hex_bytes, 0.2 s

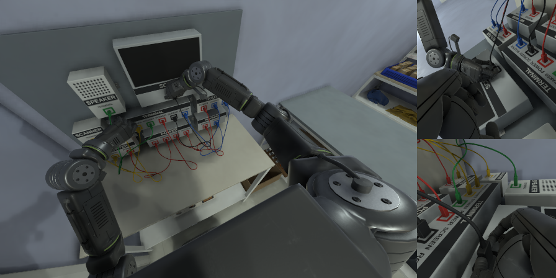R -157 385 543, -28 76 59, -90 1 -43, 8, tips 16 25 91, 15 53 92, 6 38 53, -8 36 47, -19 35 42. L -293 336 324, -46 18 87, -88 0 -47, 14, tips 14 -21 90, 14 -58 91, 5 -37 62, -8 -34 55, -18 -33 50. Base. Head -25 52. Camera 1576, 0 79 61, 100 0 0

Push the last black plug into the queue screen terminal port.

8018017FB800800800E258067C481A7F983F81A800800800800800800800800800800800800800800800D2A800800800800800800800800800800800800800800800800800800800800
